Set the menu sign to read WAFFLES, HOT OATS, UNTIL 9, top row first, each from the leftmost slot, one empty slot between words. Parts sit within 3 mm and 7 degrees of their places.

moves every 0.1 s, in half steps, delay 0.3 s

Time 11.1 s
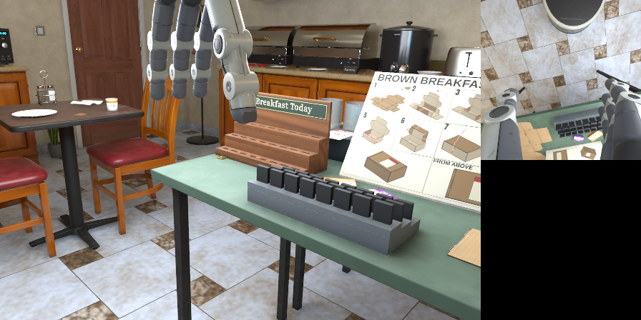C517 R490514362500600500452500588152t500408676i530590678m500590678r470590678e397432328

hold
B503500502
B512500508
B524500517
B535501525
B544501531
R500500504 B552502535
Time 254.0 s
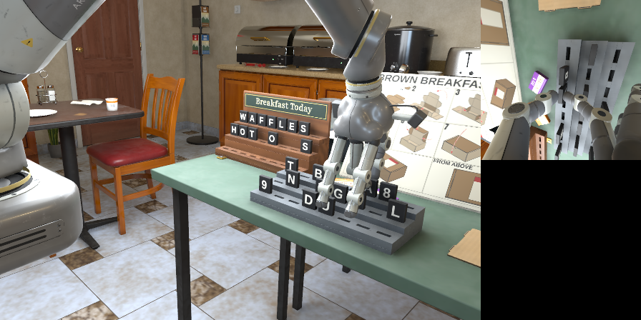C517 R563563431523595523434533432007t500483676i530623658m500514678r470621660e486459348

R499450501i500495504r500496503
R492444514i500495503r500495504e491494495
R486446533e497498500
R474462558e498490526
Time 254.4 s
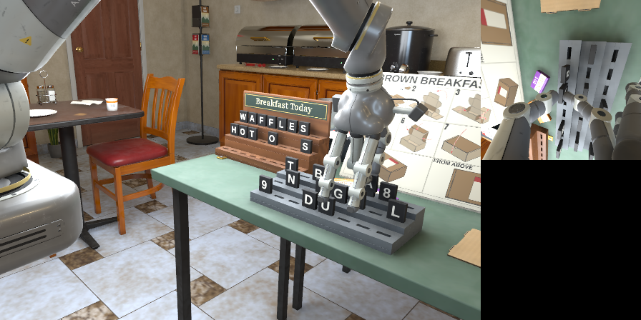C517 R563559431523595524434533432006t500484676i530617663m500513678r470617663e484458347

R459478582i500498501r500499500
R452490592
R452498592
R454502594500502500500r500499501
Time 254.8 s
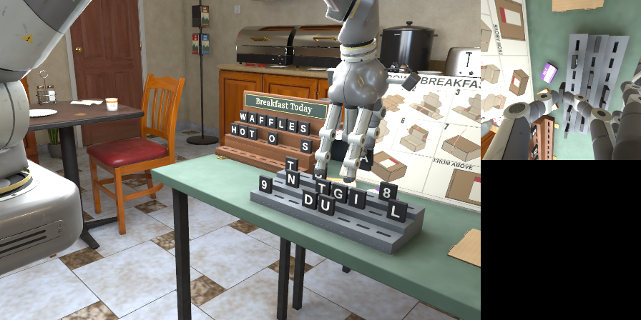C517 R560548438523594524434533432006t500484676i530612667m500513678r470612667e483456349

R452504595
R452504595
R454504594
R454504594
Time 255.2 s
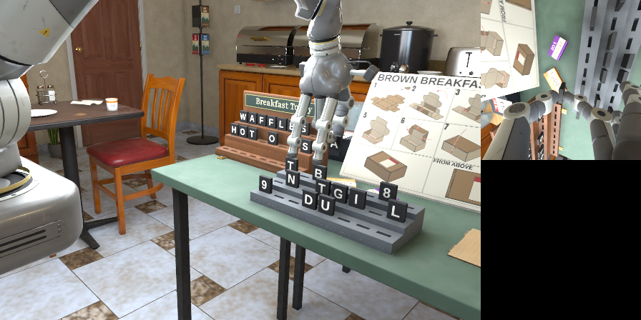C517 R549547459523595523433532433006t500484676i530610667m500513678r470612667e483453363

R452504592e504514566
R452504592e502516568
R455508592501502499500e498518572
R459514588
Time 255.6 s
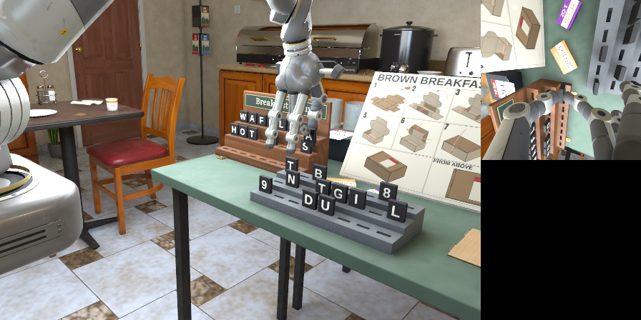C517 R539548480523595523433532433006t500484676i530610667m500513678r470611668e483454378

R465520579
R479526555
R493526529
R500516511
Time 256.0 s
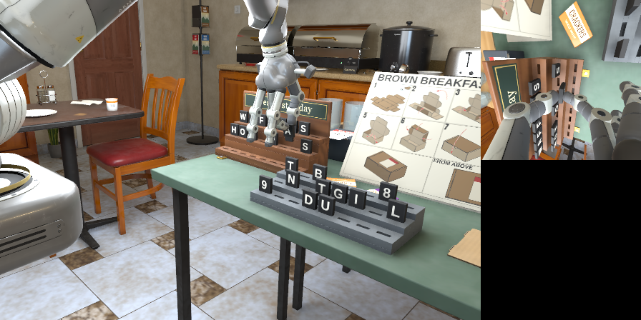C517 R529550501523595523433532433006t500484676i530610668m500513678r470611668e483459394

R500506503
R500502500
hold
hold
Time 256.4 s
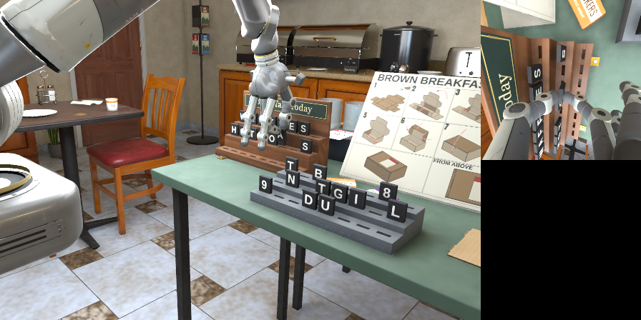C517 R526555509523595523433533433006t500484676i530610668m500513678r470611668e484463402

R500500500
hold
R503502503
R506504505
R506506505
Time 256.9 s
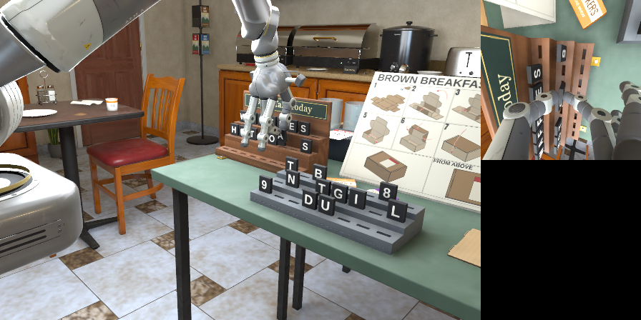C517 R526556509523594523433533433006t500484676i530610668m500513678r470611668e484463402

R503506503
R500506500
R500506500
R500504500
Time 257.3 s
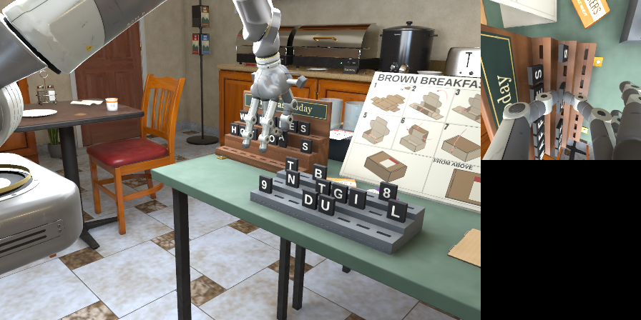C517 R527557510523595523433533433006t500484676i530610668m500513678r470611668e484464403

R501504501
R503504503504500496500
R504504504507500493500
R503502503
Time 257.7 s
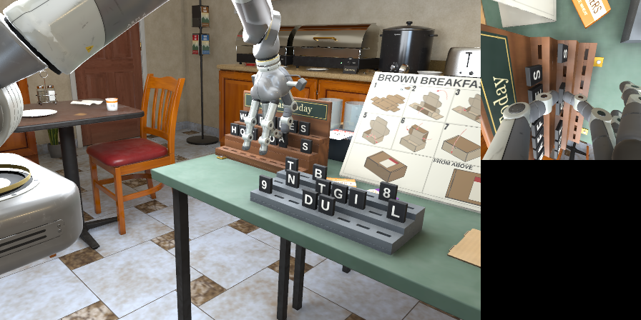C517 R527558510523594523433533433006t500484676i530610668m500513678r470611668e485465403

hold
hold
hold
R500500497t500503499m500496499
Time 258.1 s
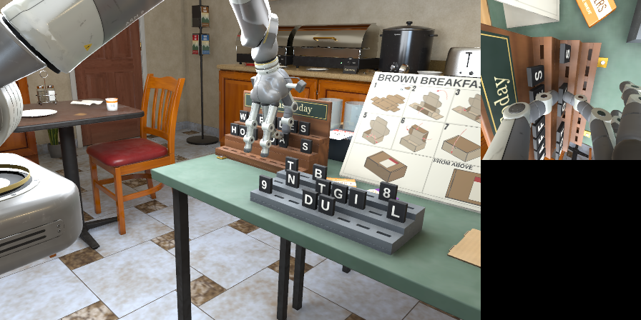C517 R528559511526593526434537435006t500484676i530610668m500513678r470611668e484464403

R500502500t500501500m500499500
R500504500t500499500m500501500
Rt500498500m500502500
R499496499t500496500m500503500
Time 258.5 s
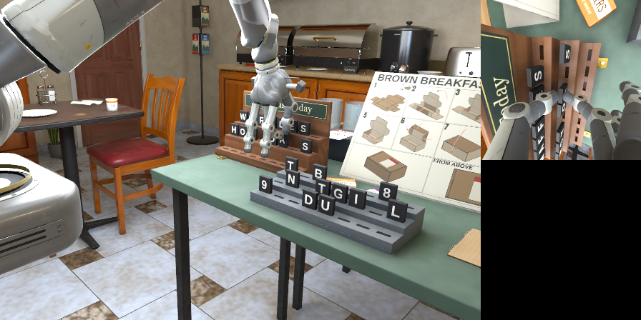C517 R528559511526593526434537435006t500484676i530610668m500514678r470611668e484464402

R497490494t500494500m500504500
R493480490t500492500i500507495m500507500r500507495
R491472486t500495500i500510493r500510492
R495470470i500510493r500511491
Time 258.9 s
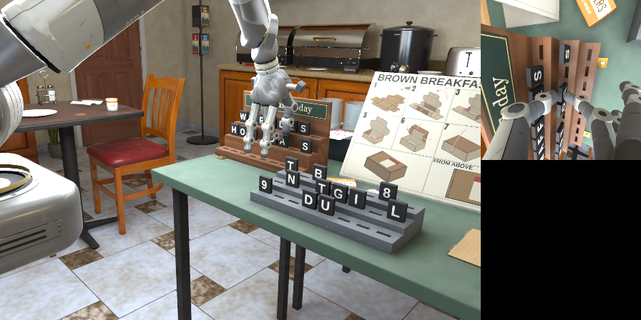C517 R528559511526593526434537435011t500482676i530610668m500516679r470611668e484464402

R498474452i500508494r500508493
R505484433i500505496m500500499r500505495
R513492422i500504497r500503497
R518500410497498503500e502480428
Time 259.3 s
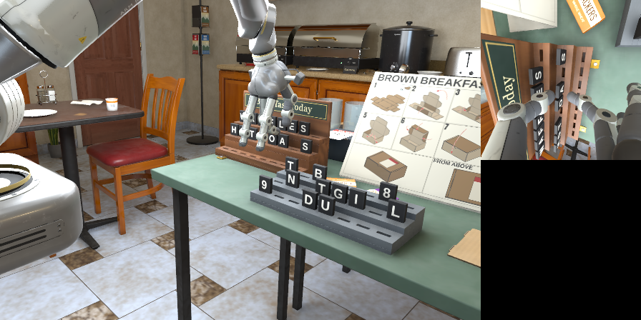C517 R526554507527593526434537435022t500476676i530619662m500522679r470619662e482459398

R522506403
R525510400499500504500
R523510402499500504500r500501500
R525510400497498503500i500501499
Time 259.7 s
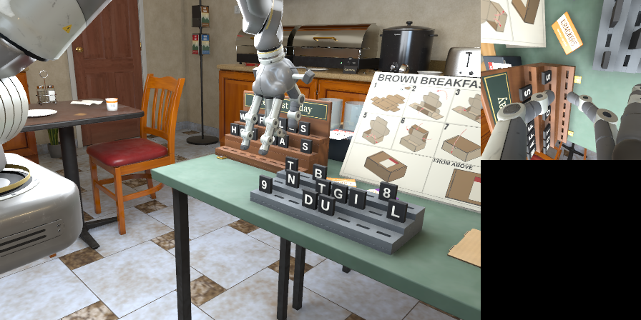C517 R529552487526593526434536434022t500476676i530624657m500522678r470624657e480452384

R525510400
R523512402497500503500
R525514400i500502498
R524514407497498503500
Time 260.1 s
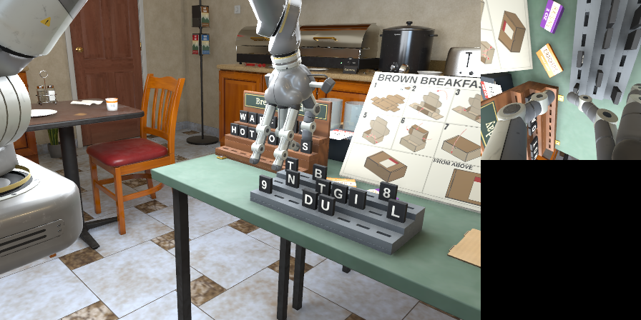C517 R534554467525594525434535433022t500476676i530624658m500522678r470626656e478449368

R521516416
R515520443
R507520469e503510479
R504514487e505508491
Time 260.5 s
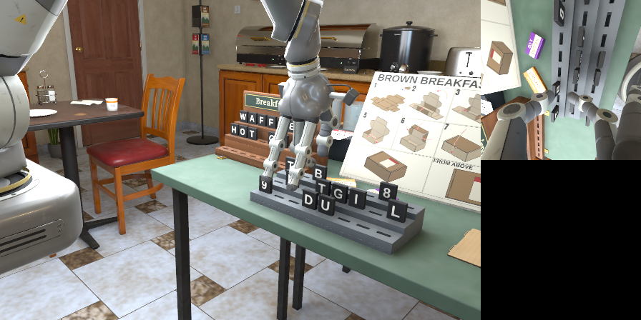C517 R540557443523594524434533432022t500476676i530623659m500522678r470625657e476448354

R501506496e503502500
R499502499e501500501
Re501500501
R500500500
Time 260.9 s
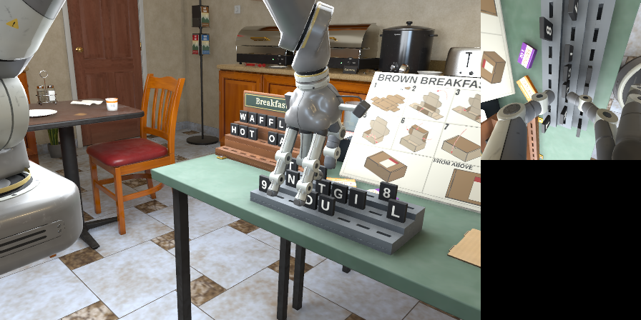C517 R542560436522595524434533432022t500476676i530623659m500522678r470625657e476450348

hold
R500502500t500505499i500502498m500497500
R500514500t500506499m500496500
R500528500t500506500
R500526500t500505500m500496500
R499518501500502500500t500504500m500496500
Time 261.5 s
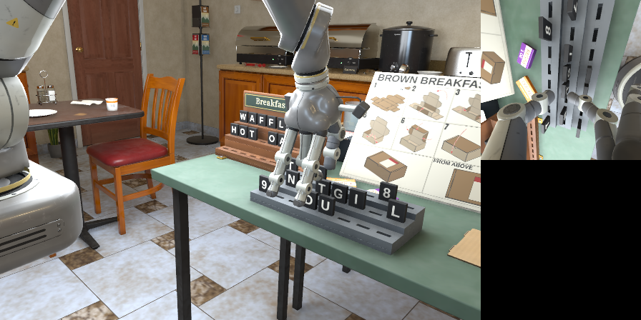C517 R541561436523595523434532432022t500476676i530623659m500522678r470625657e476450348

Rt500505500m500496500
R500502500t500505500m500496500
Rt500501500m500499500
Rt500502499i500501499m500496498r500498502
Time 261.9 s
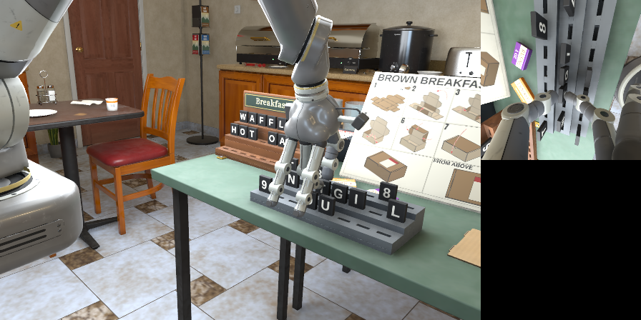C517 R541566436523595523434532432010t500483676i530622659m500517678r470625657e478451349

Ri500498502r500495504
Rt500504498i500497503m500494498r500494505
R500498500t500503499i500497503r500495504
R500492500r500494505
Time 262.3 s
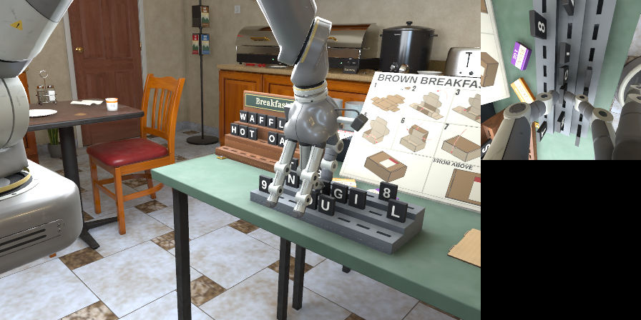C517 R541566436523595523434532432007t500485676i530622660m500515678r470624658e478451349

R500484500i500498502r500494504
R500468500
R500452503
R498440511r500497502
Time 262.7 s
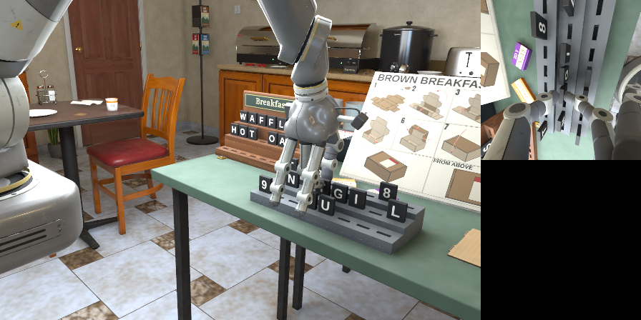C517 R541565436523595523434532432006t500485676i530617664m500515678r470617664e478451349

R495434523
R489442550
R484456576
R481476591
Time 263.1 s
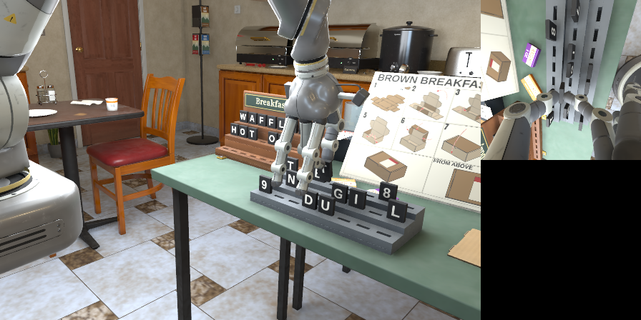C517 R541554438523595523434533433006t500485676i530617664m500514678r470612666e474448348

R479488596
R481496597
R479500598e524518566
R479502598e522522567
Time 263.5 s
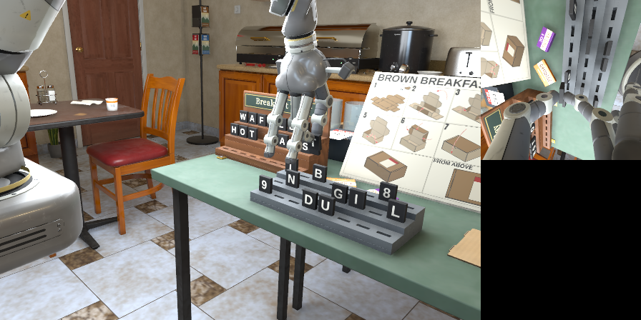C517 R537545455522595523434532432006t500485676i530617664m500514678r470610668e474446357

R481502597e518522572
R482508598e517526576
R488516595e518534577
R497528585501502499500e519540570
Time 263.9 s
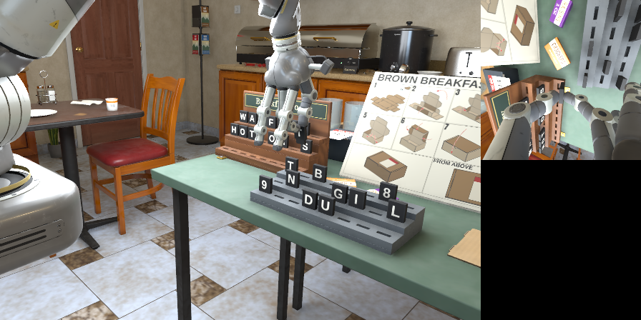C517 R533546477522595523434532432006t500485676i530617664m500514678r470610668e479450373

R505536571
R512534546
R512526522
R509514508
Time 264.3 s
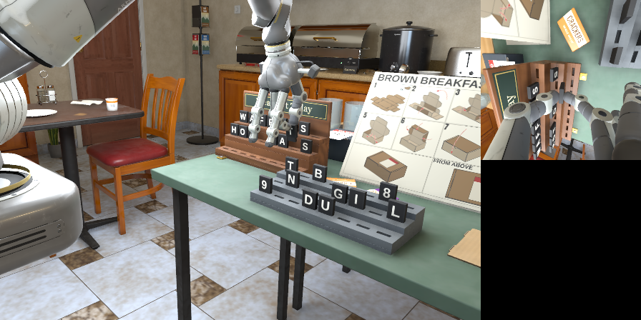C517 R531550497522595522433531433006t500485676i530617664m500514678r470610668e484457390

R506506503
hold
hold
hold
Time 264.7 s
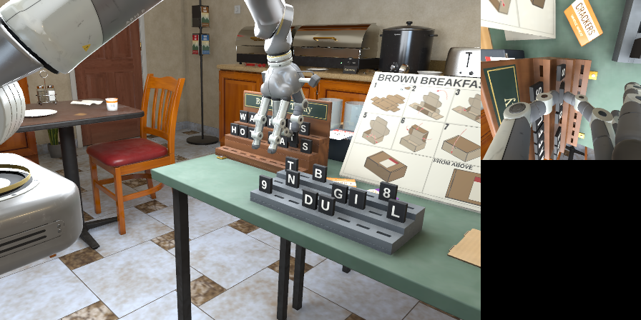C517 R533555502523595523433532433006t500485676i530617664m500514678r470610668e486463397

hold
R500506500499500501500
R501510501
R501512501
R501508501
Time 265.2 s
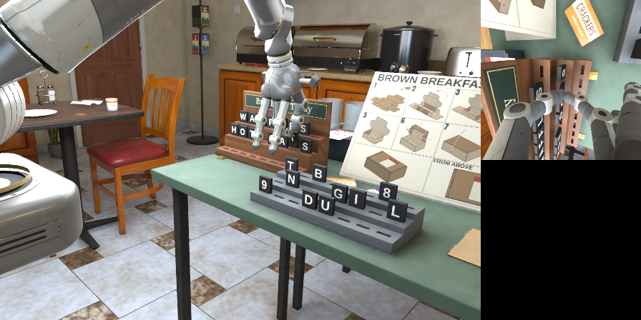C517 R533555502523595523433532433006t500485676i530617664m500514678r470610668e486463397

hold
R501506501
R504508504505500494500
R506506508511500488500
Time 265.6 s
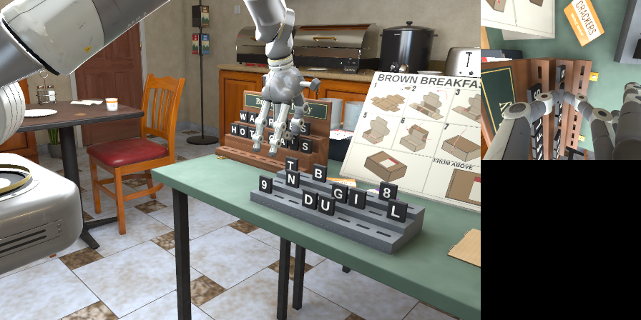C517 R534557503522595522433532433006t500485676i530617664m500514678r470610668e487465397

R504500504508500491500
hold
hold
hold
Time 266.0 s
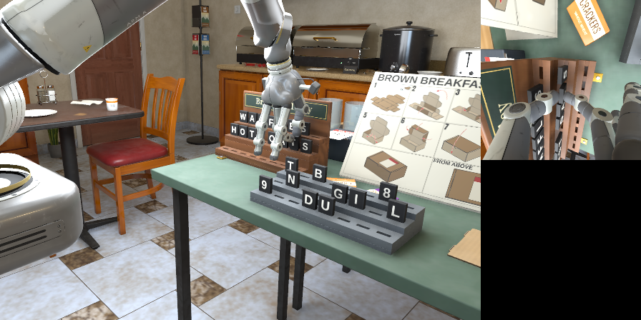C517 R535559504526593526434537434006t500485676i530617664m500514678r470610668e486464397

R500502500m500497499
R500504500t500501500m500499500
Rt500499500m500501500
Rt500498500m500502500
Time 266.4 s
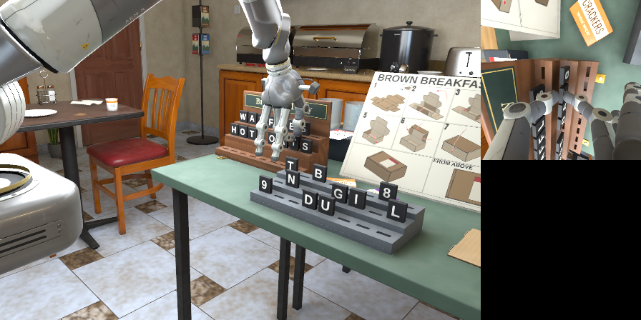C517 R535559504527592527435539435006t500485676i530617664m500514678r470610668e486463396

R497498497t500496500m500503500
R494492495t500495500m500504500
R490480488t500492500i500504497m500505500r500507495
R487472479t500494500i500506495m500504500r500510492
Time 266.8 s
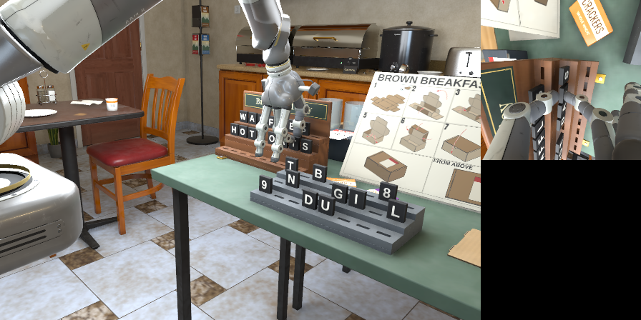C517 R535559504527592527435539435008t500484676i530617664m500516678r470610668e486463396

R486470462i500506495m500503500r500511491
R488476445i500504496r500508493
R495484427i500503497r500505496
R503494412499500504500
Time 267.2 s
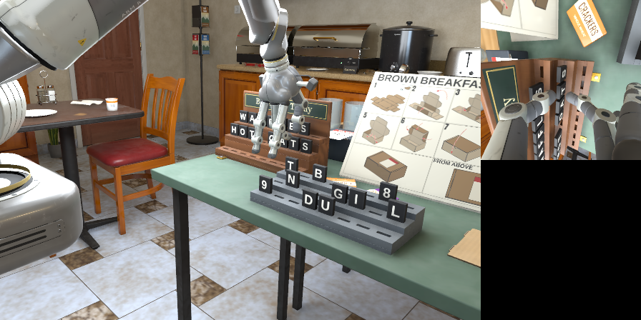C517 R533555501528592527435539435019t500478676i530620661m500520678r470615664e484459393

R509504402i500505496r500502499
R515510393497500503500
R516512392496498504500i500504497e492488424
R517514393i500501499e493494425
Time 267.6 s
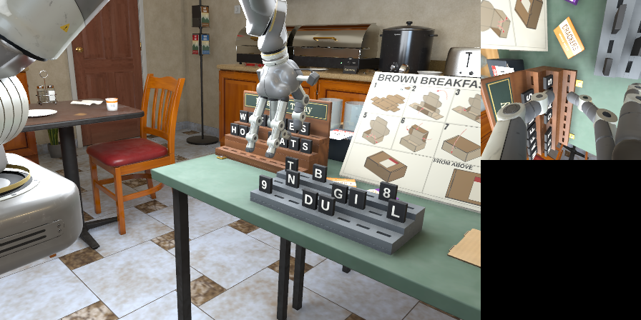C517 R531552485527592527435538435022t500476676i530621660m500522678r470624657e480451381

R517516393497500503500e489496427
R515516393494500503500
R516516395
R516516395497500503500i500502498
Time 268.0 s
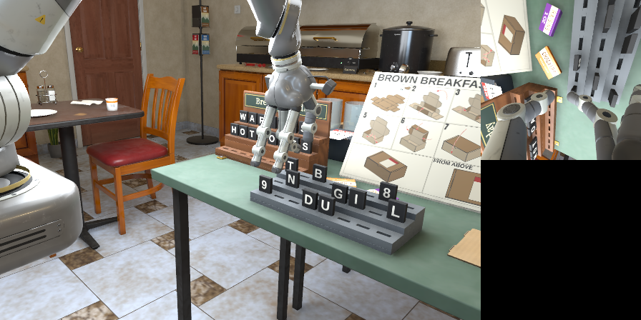C517 R535554461525593526434536434022t500476676i530626656m500522678r470625657e477448364

R515518399
R514520409497500503500
R510522433
R506522459
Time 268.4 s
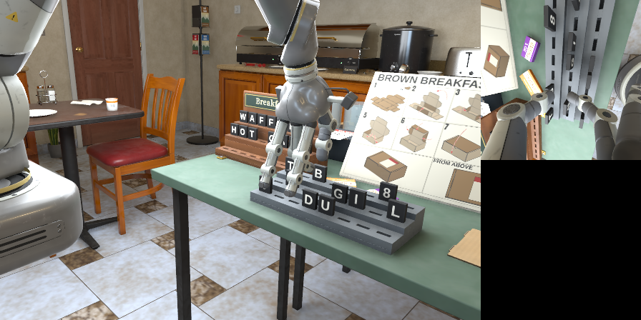C517 R538558437524594524434534433022t500476676i530623659m500522678r470625657e473447349

R502516483500500500500
R501510496
hold
R500500500
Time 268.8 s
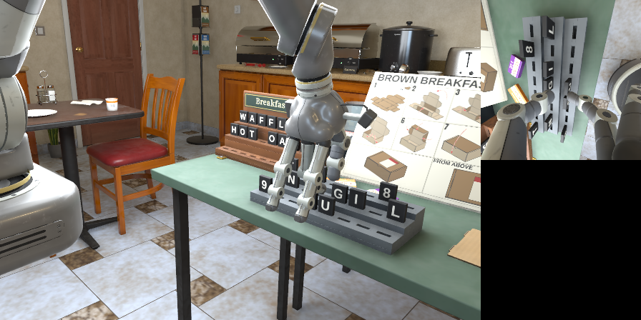C517 R540563422523595523434532432022t500476676i530623659m500522678r470625657e471448339

hold
hold
R500514500t500505500i500502498m500496500
R500528500t500506500m500495500
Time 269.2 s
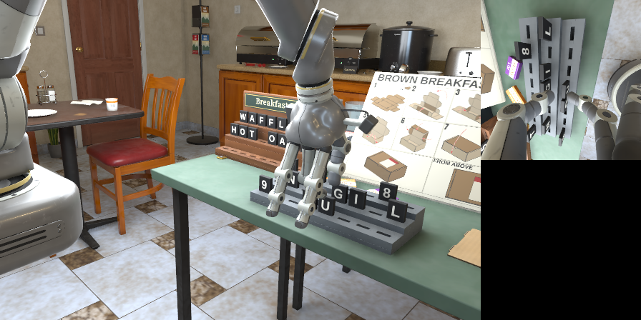C517 R541564421523595523434533432022t500476676i530623659m500522678r470625657e471449339

R500526500m500495500
R499516501t500506500m500495500
R499508501t500506500m500495500
Rt500506500m500495500
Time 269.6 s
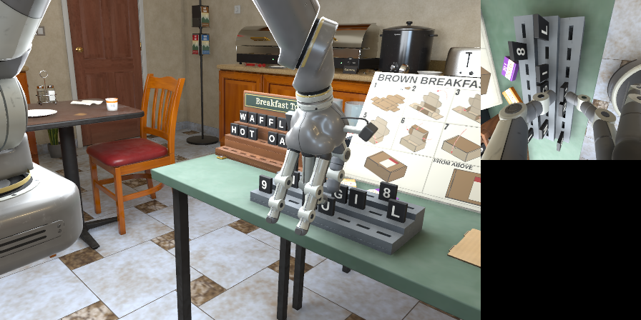C517 R541568421523595523434533432015t500480676i530622659m500518678r470625657e473450339

Rt500501500m500498500
Rt500503498i500501499m500495498r500498502
Ri500499501r500495504
Rt500505498i500497502m500494497r500494505
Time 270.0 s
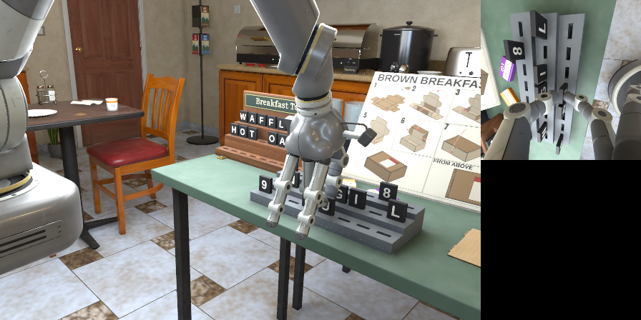C517 R541569422523594523434533432007t500484677i530622659m500515679r470625657e474450340

R500498500i500497502m500494498r500495504
R500492500i500497502r500493505
R500482500i500494504
R500464500i500493505r500494504
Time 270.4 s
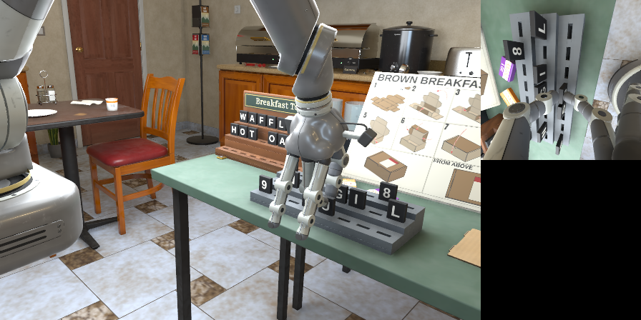C517 R541569422523595523434533432006t500484676i530620661m500514678r470620661e474450340

R499448501r500496503
R495432509
R491424522
R479434546e484482515
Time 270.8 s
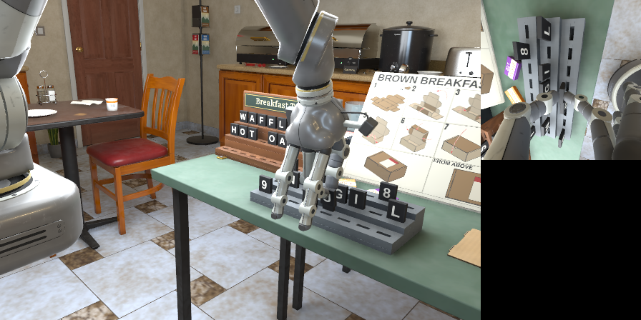C517 R541565422523594523434533433006t500485676i530614665m500514678r470614666e472449339

R466452569e502494518
R458474584e511496535
R454492591
R451502594
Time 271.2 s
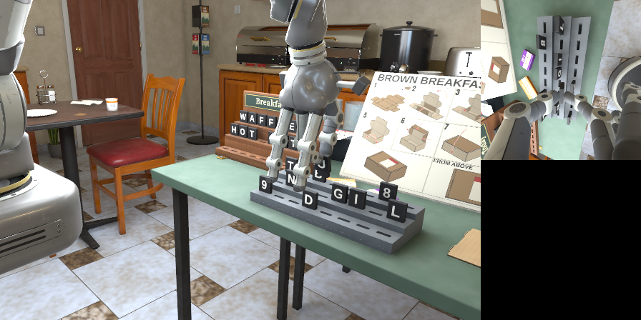C517 R537548429523594523434533433005t500485676i530611667m500514678r470611668e466444340

R451506594
R452508592
R452508592
R452506592
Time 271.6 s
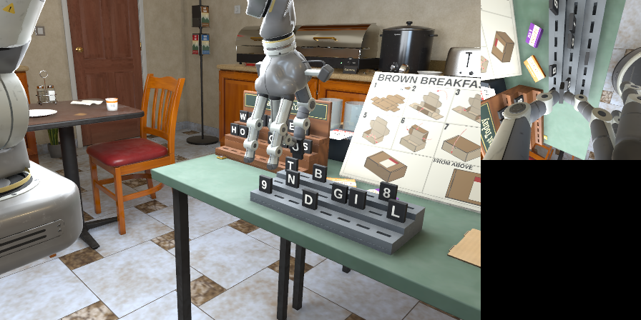C517 R526547449523595523434532432005t500485676i530611667m500514678r470611668e468442351

R452506592
R452508592e515514569
R452508592e515518569
R452508592
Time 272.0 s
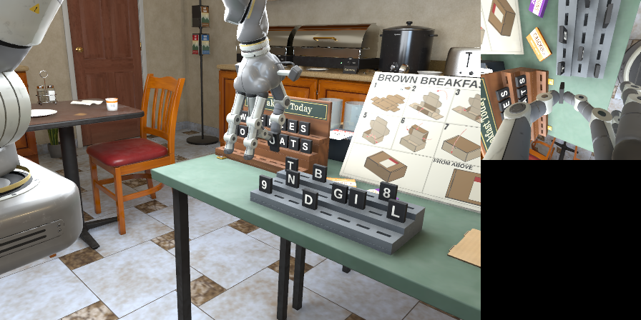C517 R517548467523595523434532432005t500485676i530611667m500514678r470611668e470442367

R450508592
R452506592
R454506591
R452508592
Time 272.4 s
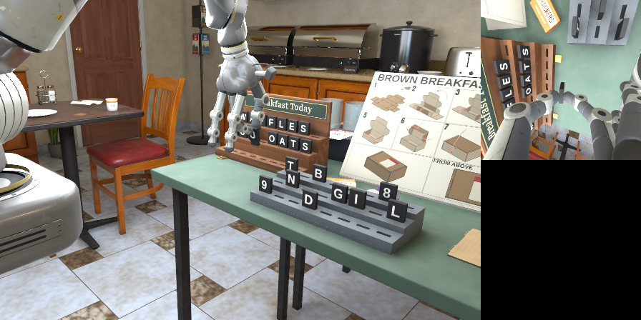C517 R505551491523595523434532432005t500485676i530611667m500514678r470611668e473446384

R451510594e499536578
R452512592
R458518589
R463530583
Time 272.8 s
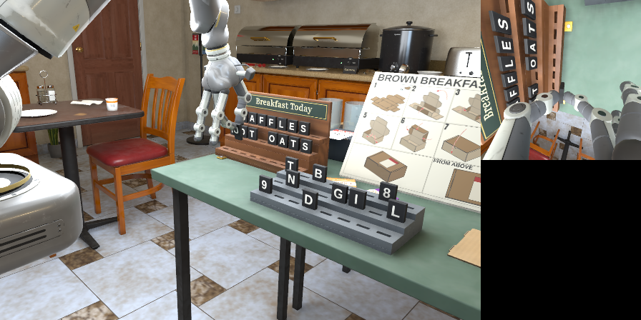C517 R494552512523595523434532432005t500485676i530611667m500514678r470611668e473452401

R473540573
R489540547
R499532521
R503518506503500500500
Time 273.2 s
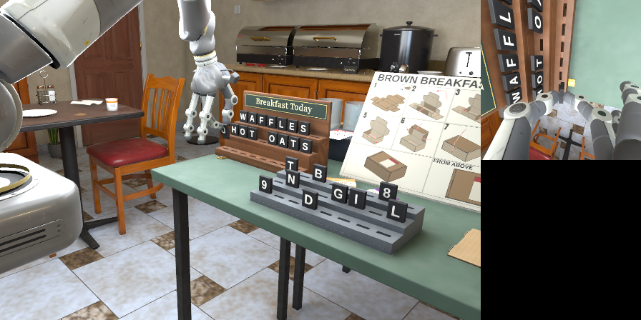C517 R485558531523595522434532432005t500485676i530611667m500514678r470611668e471462420

R504508501
R503504500
hold
hold
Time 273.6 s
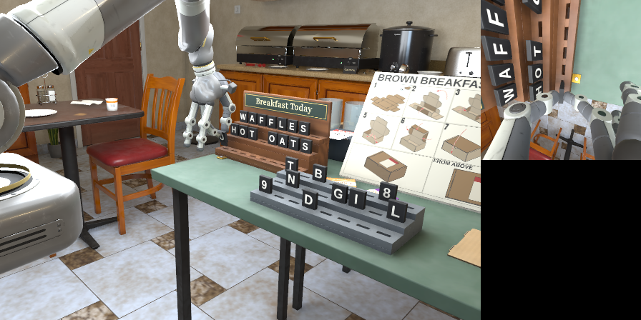C517 R484564536523595523434532433005t500485676i530611667m500514678r470611668e470468427

hold
R503502503499502501500
R504506504497504503500
R503508503497504503500
R501506501
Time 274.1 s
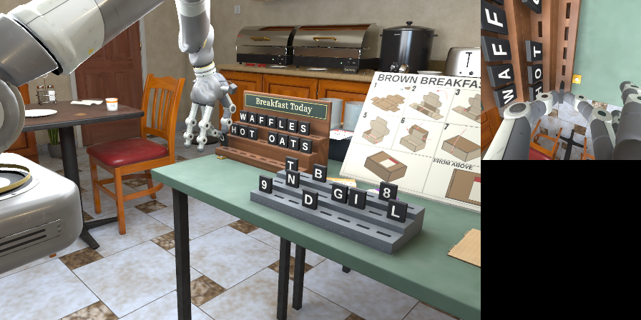C517 R485564536523595523434533433005t500485676i530611667m500514678r470611668e470468427

R500506500
R500508500
R500506500
R501506501501500499500
